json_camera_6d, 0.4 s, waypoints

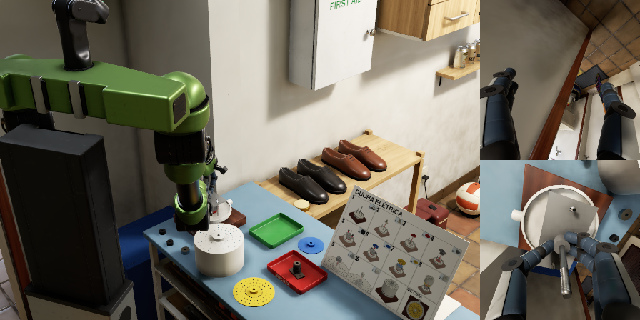R -117 121 2093, 2 89 46, -44 42 -79, 13, tips 0 -15 144, 12 15 146, -12 15 146. L -836 -44 2183, -20 56 81, -37 72 -59, 126, tips 0 75 145, 12 -74 147, -12 -74 147. Base. Camera 2129, -2 -87 -49
{"right": {"position": [-0.117, 0.121, 2.093], "rotation": [0.896, 0.191, -0.401, -0.443, 0.418, -0.793], "gripper": 0.013, "thumb": [0.000, -0.015, 0.144], "index": [0.012, 0.015, 0.146], "middle": [-0.012, 0.015, 0.146]}, "left": {"position": [-0.836, -0.044, 2.183], "rotation": [0.909, 0.412, -0.065, -0.368, 0.721, -0.587], "gripper": 0.126, "thumb": [0.000, 0.075, 0.145], "index": [0.012, -0.074, 0.147], "middle": [-0.012, -0.074, 0.147]}, "base": [0.000, 0.000, 0.000]}

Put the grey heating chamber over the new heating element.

{"right": {"position": [-0.117, 0.122, 2.093], "rotation": [0.896, 0.190, -0.401, -0.443, 0.418, -0.793], "gripper": 0.028, "thumb": [0.000, -0.025, 0.145], "index": [0.012, 0.024, 0.146], "middle": [-0.012, 0.025, 0.146]}, "left": {"position": [-0.836, -0.043, 2.183], "rotation": [0.909, 0.412, -0.064, -0.368, 0.721, -0.587], "gripper": 0.126, "thumb": [0.000, 0.075, 0.145], "index": [0.012, -0.074, 0.147], "middle": [-0.012, -0.074, 0.147]}, "base": [0.000, 0.000, 0.000]}
